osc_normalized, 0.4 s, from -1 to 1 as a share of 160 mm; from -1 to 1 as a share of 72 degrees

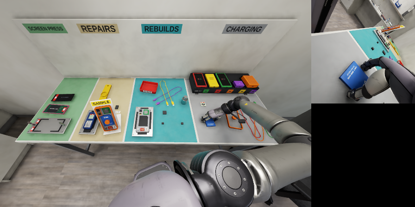R 271 -457 12, 1 0 -100, 29 96 0, 63, tips 13 2 105, 20 77 106, 5 79 105, -8 34 55. Base. Head -21 55. Camera 117 -28 626, 54 -20 -82, -35 -94 0

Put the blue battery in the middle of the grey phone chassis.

[0.000, 0.000, 0.000, 0.000, 0.000, 0.000, 0.08, -0.001, 0.064, -0.006, 0.000, -0.048, 0.002, 0.000, -0.049, -0.006, 0.000, 0.000, -0.019, 0.000, 0.000, 0.000, 0.000, 0.000]
